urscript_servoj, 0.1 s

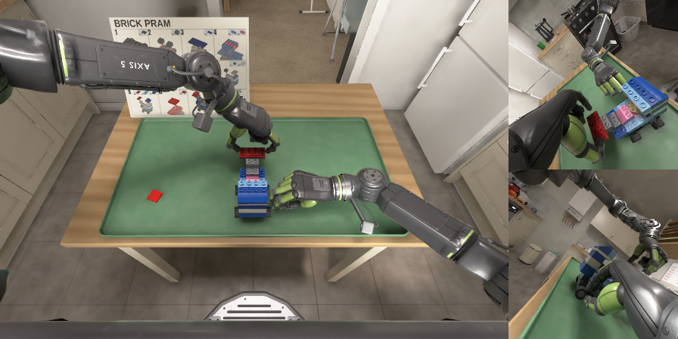R joints 24 44 -50 93 134 -53 -97, 369 -62 43, -1 70 -72, -1 72 70, 9, tips 15 33 125, 22 54 124, 7 61 126, -10 40 66, -21 39 59. L joints 103 23 -119 90 -49 39 133, 464 3 143, -1 4 -100, 3 100 4, 38, tips 15 -10 114, 15 -84 116, 6 -44 66, -10 -41 59, -22 -41 53. Torso joints 456. Base. Head 0 55. Camera 96 -1 594, 57 0 -82, 0 -100 0
servoj([0.4125, 0.7752, -0.8702, 1.6304, 2.3432, -0.9252, -1.6997]) # right
rq_move(230) # right
set_thumb([0.015, 0.033, 0.125]) # right
set_index([0.022, 0.054, 0.124]) # right
set_middle([0.007, 0.061, 0.126]) # right
set_ring([-0.010, 0.040, 0.066]) # right
set_little([-0.021, 0.039, 0.059]) # right
servoj([1.8034, 0.4063, -2.0748, 1.5757, -0.8582, 0.6882, 2.3134]) # left
rq_move(153) # left
set_thumb([0.015, -0.010, 0.114]) # left
set_index([0.015, -0.084, 0.116]) # left
set_middle([0.006, -0.044, 0.066]) # left
set_ring([-0.010, -0.041, 0.059]) # left
set_little([-0.022, -0.041, 0.053]) # left
set_torso([0.456])
set_base([0.000, 0.000, 0.0000])
set_head([-0.0002, 0.9612])

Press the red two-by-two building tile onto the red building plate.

servoj([0.4134, 0.7746, -0.8699, 1.6292, 2.3435, -0.9267, -1.6995]) # right
rq_move(226) # right
set_thumb([0.015, 0.033, 0.124]) # right
set_index([0.023, 0.059, 0.126]) # right
set_middle([0.006, 0.060, 0.126]) # right
set_ring([-0.010, 0.041, 0.066]) # right
set_little([-0.021, 0.039, 0.060]) # right
servoj([1.8228, 0.4103, -2.0661, 1.5785, -0.8484, 0.7082, 2.3196]) # left
rq_move(150) # left
set_thumb([0.015, -0.009, 0.116]) # left
set_index([0.015, -0.084, 0.118]) # left
set_middle([0.006, -0.044, 0.072]) # left
set_ring([-0.010, -0.041, 0.063]) # left
set_little([-0.021, -0.039, 0.056]) # left
set_head([0.0023, 0.9601])
